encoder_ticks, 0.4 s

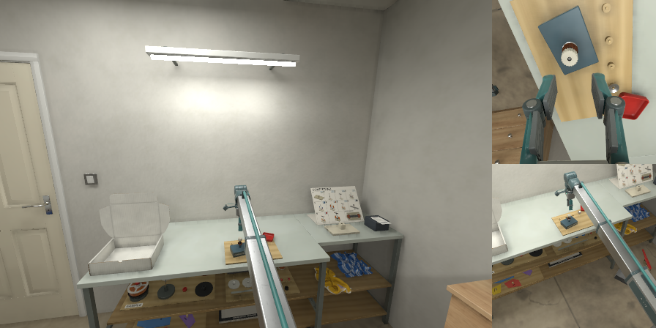R joints 8 101 293 293 0 -101 101, 1067 -135 177, 0 0 -100, 95 -32 0, 40. Torso joints 519. Base. Camera 44 143 765, 94 -29 -18, -29 -96 0
2134,3195,293,293,2047,899,3198,40,519,0,0,2048

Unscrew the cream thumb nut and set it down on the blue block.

2131,3181,288,288,2047,913,3008,40,519,0,0,2048
